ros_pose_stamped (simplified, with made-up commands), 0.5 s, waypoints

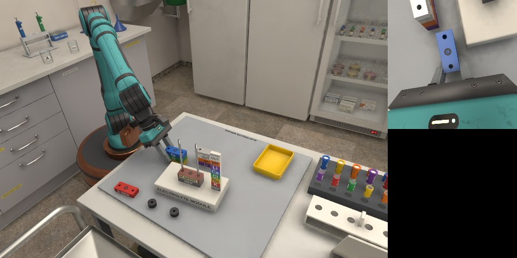R 792 6 30, 40 25 -88, 54 -84 0, 30. Camera 1478 -254 649, -72 38 -58, 50 86 -7
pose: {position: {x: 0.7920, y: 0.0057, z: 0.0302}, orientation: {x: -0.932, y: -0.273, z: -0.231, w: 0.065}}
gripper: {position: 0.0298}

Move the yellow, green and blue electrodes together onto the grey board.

pose: {position: {x: 0.7915, y: 0.0055, z: 0.0288}, orientation: {x: -0.932, y: -0.273, z: -0.231, w: 0.066}}
gripper: {position: 0.0437}
